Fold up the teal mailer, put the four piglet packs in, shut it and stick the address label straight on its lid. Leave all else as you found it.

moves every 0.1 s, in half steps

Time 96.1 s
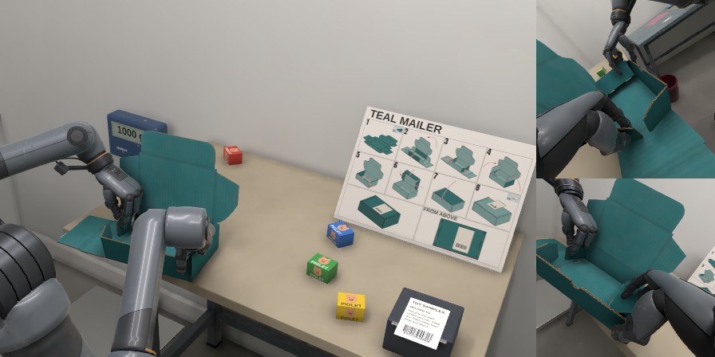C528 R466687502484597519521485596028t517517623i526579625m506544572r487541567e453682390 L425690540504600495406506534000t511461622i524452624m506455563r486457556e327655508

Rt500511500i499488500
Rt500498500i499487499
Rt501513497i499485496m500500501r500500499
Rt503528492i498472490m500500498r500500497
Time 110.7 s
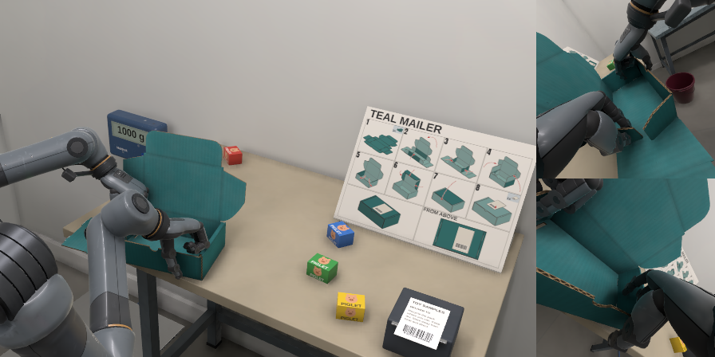C528 R467691506530595497557485581047t517503623i527589625m506544575r487540567e449682405 L430690538505600494402506517000t511462622i524452624m506455563r486457556e327658506

R513508502489508487500i500501500r500500499
R515508501489508487500r500501501
R516510498488506485500
R518510496489506487500i500498500
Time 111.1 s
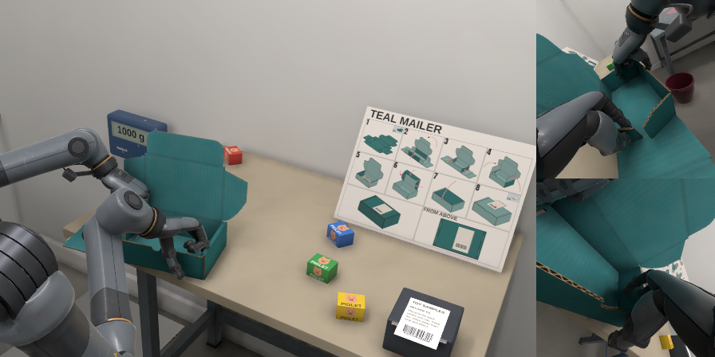C528 R468691506541591488557485580048t517503623i528591625m506544575r487540566e450681408 L430690538505600494402506518000t510462622i524453624m506455563r486457556e328658506

R518510496490506489500
Ri500496500
Ri500495500
hold
Ri499494501
